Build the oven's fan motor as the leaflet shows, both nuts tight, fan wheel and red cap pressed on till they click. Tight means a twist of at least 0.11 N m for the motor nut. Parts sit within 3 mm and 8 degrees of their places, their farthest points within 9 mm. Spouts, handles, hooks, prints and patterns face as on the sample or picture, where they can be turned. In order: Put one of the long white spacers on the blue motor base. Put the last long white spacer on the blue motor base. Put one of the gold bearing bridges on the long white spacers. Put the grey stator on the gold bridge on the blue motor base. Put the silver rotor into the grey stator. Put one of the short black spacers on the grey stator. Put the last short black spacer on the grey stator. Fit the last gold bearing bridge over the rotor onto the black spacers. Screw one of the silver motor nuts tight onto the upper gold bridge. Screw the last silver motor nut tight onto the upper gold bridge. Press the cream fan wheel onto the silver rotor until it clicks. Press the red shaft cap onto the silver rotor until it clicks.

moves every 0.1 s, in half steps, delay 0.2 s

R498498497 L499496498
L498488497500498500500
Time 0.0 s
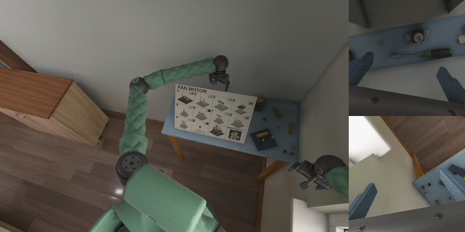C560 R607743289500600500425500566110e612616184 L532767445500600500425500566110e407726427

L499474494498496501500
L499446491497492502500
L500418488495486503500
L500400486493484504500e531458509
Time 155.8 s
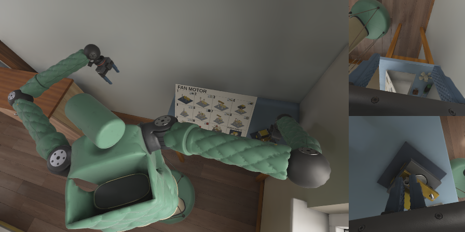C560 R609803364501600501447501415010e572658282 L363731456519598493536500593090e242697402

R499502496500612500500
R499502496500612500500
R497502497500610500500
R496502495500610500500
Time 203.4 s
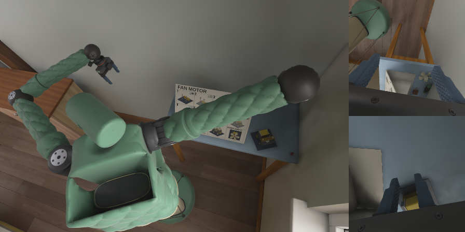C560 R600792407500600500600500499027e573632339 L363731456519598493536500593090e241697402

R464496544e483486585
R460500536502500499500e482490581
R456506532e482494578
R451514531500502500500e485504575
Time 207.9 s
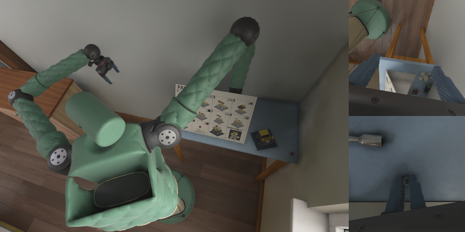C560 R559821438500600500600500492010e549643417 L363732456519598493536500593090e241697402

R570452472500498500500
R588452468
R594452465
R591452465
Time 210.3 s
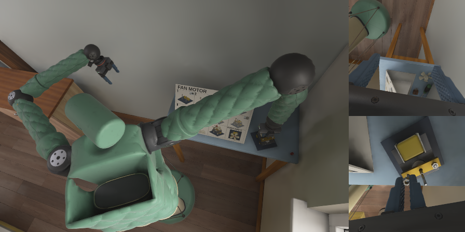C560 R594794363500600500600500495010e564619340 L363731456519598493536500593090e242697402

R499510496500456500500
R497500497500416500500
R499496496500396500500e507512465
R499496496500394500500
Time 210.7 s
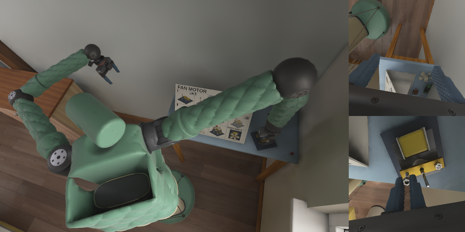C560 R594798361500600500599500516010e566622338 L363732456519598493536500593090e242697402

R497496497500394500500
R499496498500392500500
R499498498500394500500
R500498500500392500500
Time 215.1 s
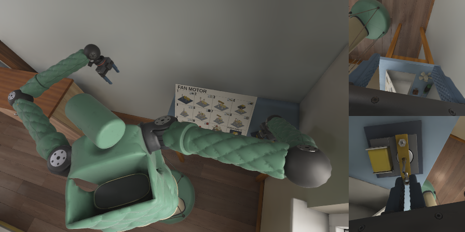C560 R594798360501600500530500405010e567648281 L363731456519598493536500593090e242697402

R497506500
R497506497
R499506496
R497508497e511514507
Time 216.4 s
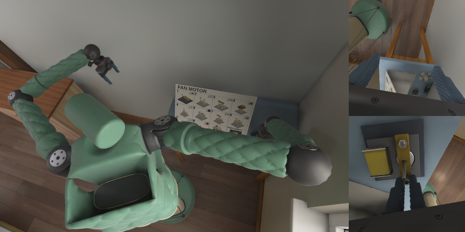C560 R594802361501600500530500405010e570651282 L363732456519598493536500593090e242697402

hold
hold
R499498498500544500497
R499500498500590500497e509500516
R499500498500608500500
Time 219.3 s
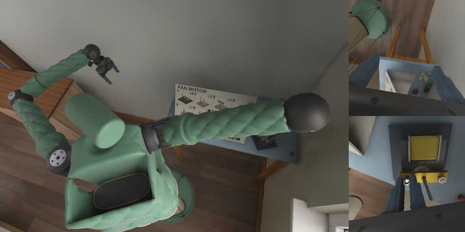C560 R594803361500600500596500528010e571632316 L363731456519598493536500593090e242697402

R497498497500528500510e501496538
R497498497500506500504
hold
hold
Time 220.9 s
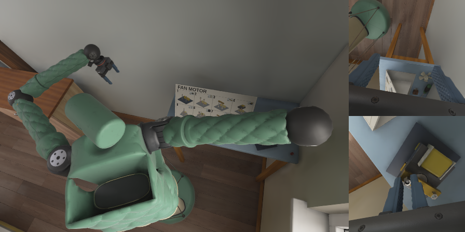C560 R594803361501600500546500589014e571637305 L363731456519598493536500593090e242697402

R499496498500392500500
R499496496500388500500
R499498496500388500500e503524479
R497498497500390500500
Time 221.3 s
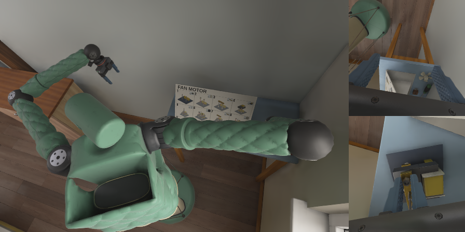C560 R594803361500600500468500595014e571641296 L363731456519598493536500593090e242697402

R499496498500390500500
R497496497500390500500e503520485
R499498498500390500500
R499498498500392500500e505520488
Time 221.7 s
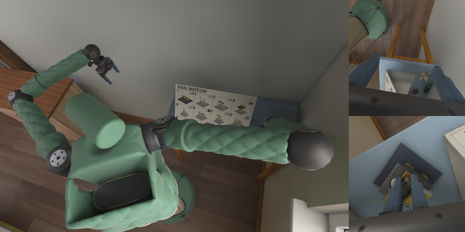C560 R594803361501600500409501542014e570644291 L363731456519598493536500593090e242697402

R500496497500388500500
R497496497500390500500e504516492
R497498497500388500500
R499498498500388500500e505516493
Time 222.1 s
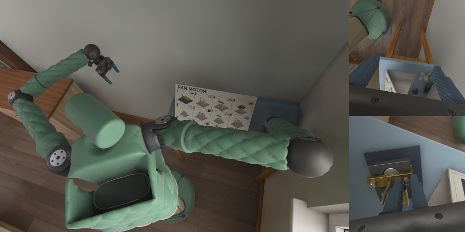C560 R594803361500600500407500464014e570648287 L363731456519598493536500593090e242697402

R500496497500390500500
R497496497500390500500e503512495
R497498497500388500500
R499498498500396500500e505516496
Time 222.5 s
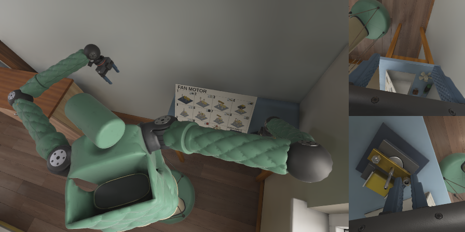C560 R594803361500600500461500408014e570650284 L363731456519598493536500593090e242697402

R500496497500432500500
R499496496500476500500
hold
R499498498500500500492
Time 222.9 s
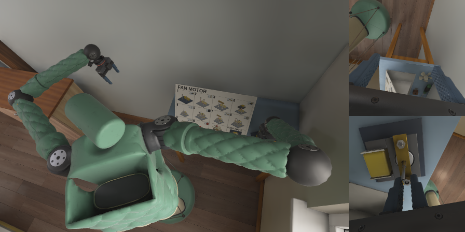C560 R594803361500600500528500404014e570652282 L363731456519598493536500593090e242697402

hold
hold
hold
hold
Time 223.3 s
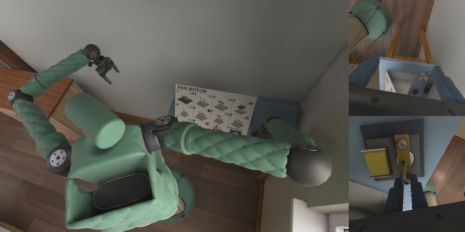C560 R594803361500600500530500405010e570652282 L363731456519598493536500593090e242697402

hold
R497498497502546499504
R497500497502590499500e506498516
R497500497500610500500
R497502497500608500500e508500519
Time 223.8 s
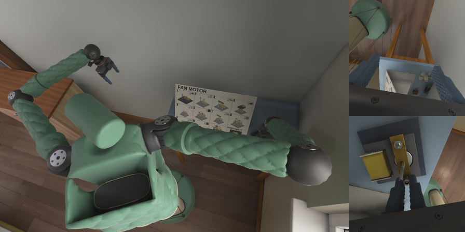C560 R594803361500600500509500400010e570651283 L363731456519598493536500593090e242697402

R497502497500612500500
R497502497500614500500e508498519
R497502497500610500500
R497502497500612500500e508498519
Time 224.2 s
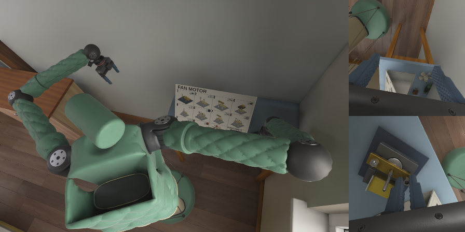C560 R594803361501600500435501424010e570649285 L363731456519598493536500593090e242697402

R497502497500612500500
R497502497501610502500
R497502497501612502500e508494525
R497502497500612500500e508496525
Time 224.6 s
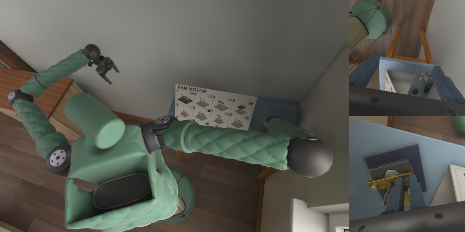C560 R594803361501600500400501494010e570648288 L363731456519598493536500593090e242697402

R497502497500612500500
R497502497500612500500
R497502497500610500500e507492530
R497502497500610500500
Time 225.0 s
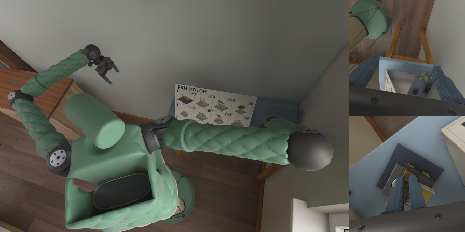C560 R594803361500600500427500568010e571645291 L363731456519598493536500593090e242697402

R497502497500610500500
R497502497500612500500e508488538
R497502497500612500500
R497502497500610500500
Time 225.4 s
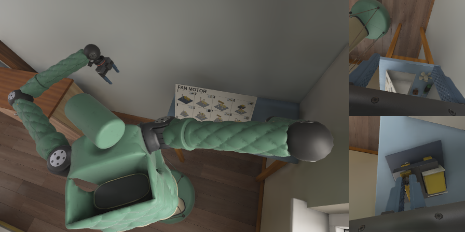C560 R594803361500600500498500600010e571641297 L363731456519598493536500593090e242697402

R497502497500612500500e507486549
R497502497500612500500
R497502497502612499500
R497502497500606500500e505484564
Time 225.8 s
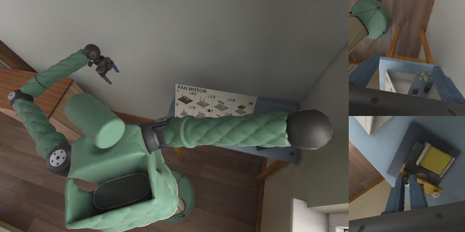C560 R594803361500600500571500570010e571637304 L363731456519598493536500593090e242697402

R497502497500584500500e504490551
R497502497500558500500
R497502497500548500500
R497502497500546500500
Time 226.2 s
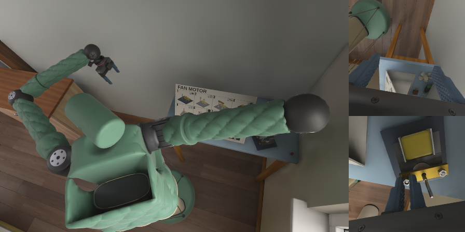C560 R594803361500600500599500510010e571633314 L363732456519598493536500593090e242697402

R497502497500542500500e503490566
R497500497500526500500e502490561
R497498497500508500510
R497498497500500500504
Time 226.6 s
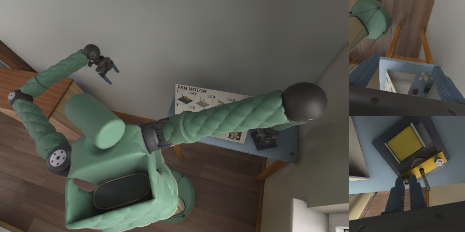C560 R594803361500600500598500479010e571630322 L363731456519598493536500593090e242697402

hold
hold
hold
hold
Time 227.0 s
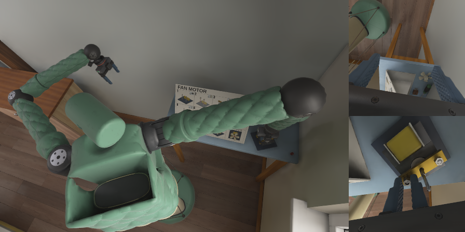C560 R594803361500600500598500478014e571629325 L363731456519598493536500593090e242697402

hold
hold
hold
hold
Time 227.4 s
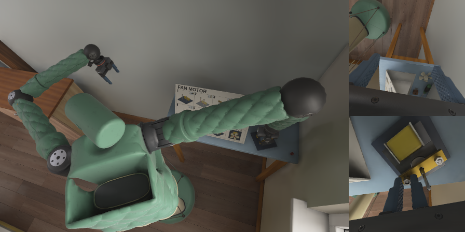C560 R594803361500600500598500478014e571629325 L363731456519598493536500593090e242697402

R499496496500492500500
R497496497500456500500
R499496498500416500500
R499496498500394500500
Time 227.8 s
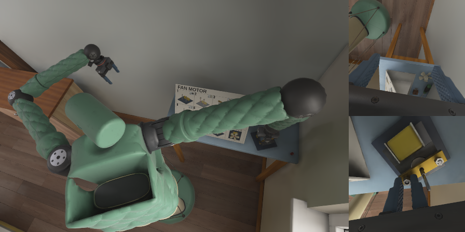C560 R594803361500600500599500484014e570629325 L363731456519598493536500593090e242697402

R499496496500388500500
R499498496500388500500
R499498498500390500500
R497498500500388500500
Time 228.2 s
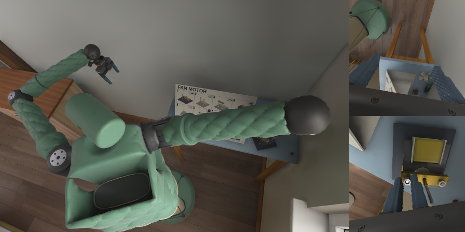C560 R594803361500600500583500556014e571633312 L363731456519598493536500593090e242697402

R499496498500388500500e504530458
R497496497500388500500
R499496496500388500500
R497498497500390500500e505526472
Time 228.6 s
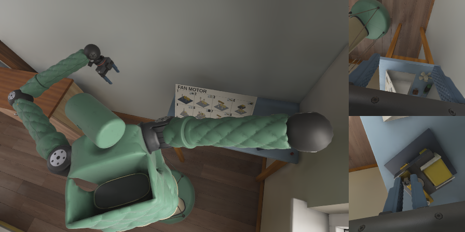C560 R594803361500600500517500599014e571638302 L363732456519598493536500593090e242697402

R499498498500390500500
R499498498500390500500
R500496497500388500500e503522482
R499496498500392500500
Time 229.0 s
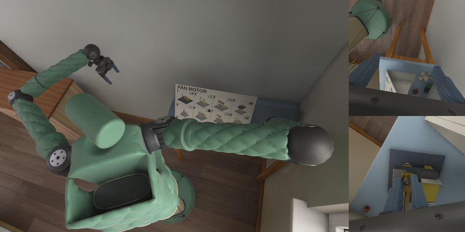C560 R594803361500600500440500580014e571643294 L363731456519598493536500593090e242697402

R497496497500390500500e503520485
R497498497500388500500
R499498496500388500500e505518490
R499496498500388500500
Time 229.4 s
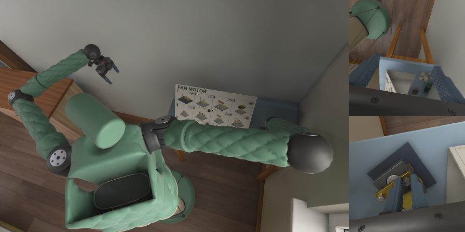C560 R594803361500600500401500514014e570646290 L363731456519598493536500593090e242697402

R499496498500388500500e504516492
R499498498500390500500
R497498497500392500500e504516492
R497496497500390500500
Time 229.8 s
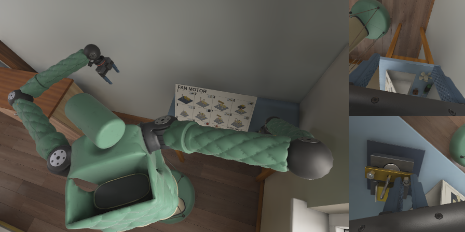C560 R594803361500600500422500438014e570648286 L363732456519598493536500593090e242697402

R500496497500390500500
R500496497500388500500e505512496
R499498498500396500500
R497498497502434499500
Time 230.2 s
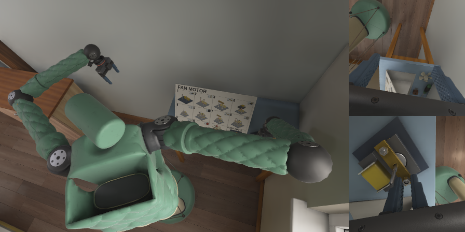C560 R594803361500600500491500400014e570650284 L363731456519598493536500593090e242697402

R497498497502474499500
R497496497500496500500
R499496498500500500492
hold
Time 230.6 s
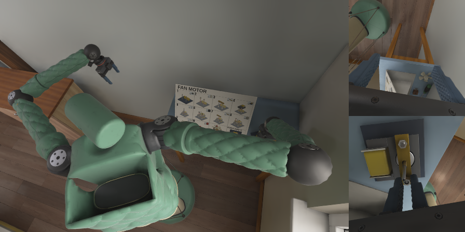C560 R594803361501600500530500405014e570651283 L363731456519598493536500593090e242697402

hold
hold
hold
hold
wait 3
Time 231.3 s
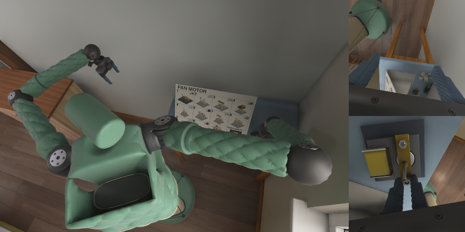C560 R594803361500600500530500405011e570651283 L363731456519598493536500593090e242697402

hold
R497498497500546500504e505506509
R497500497500590500500
R497502497500610500500e509500516
R497502497500610500500
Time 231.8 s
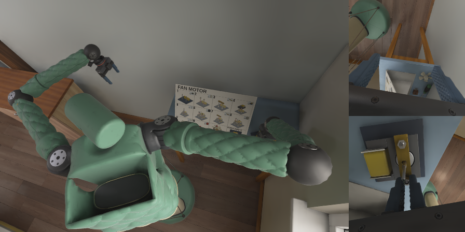C560 R594803361501600500519500402010e570651283 L363731456519598493536500593090e242697402

R497502497500612500500
R497502497500614500500e507498518
R497502497500614500500
R497502497500610500500
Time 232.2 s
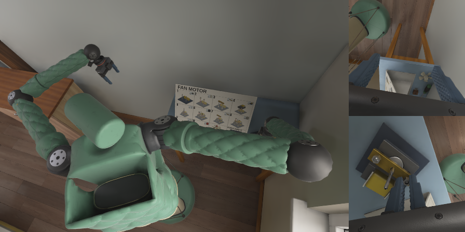C560 R594803361501600500444500417010e570649285 L363731456519598493536500593090e242697402

R497502497500612500500e508496522
R497502497500612500500
R497502497501612502500
R497502497501614502500e508494525
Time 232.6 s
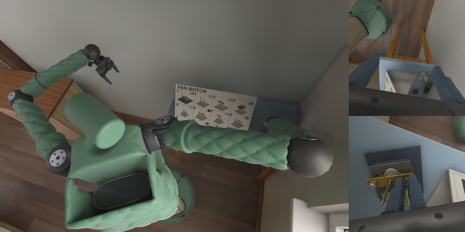C560 R594803361501600500401501483010e571648288 L363731456519598493536500593090e242697402

R497502497500612500500e508496525
R497502497500612500500
R497502497500612500500e509492532
R497502497500610500500
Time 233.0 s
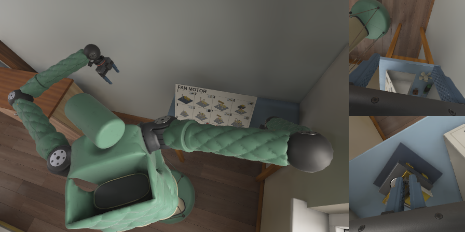C560 R594803361500600500420500560010e571645291 L363731456519598493536500593090e242697402

R497502497500612500500e508490535
R497502497500610500500
R497502497500614500500e507488539
R497502497500612500500
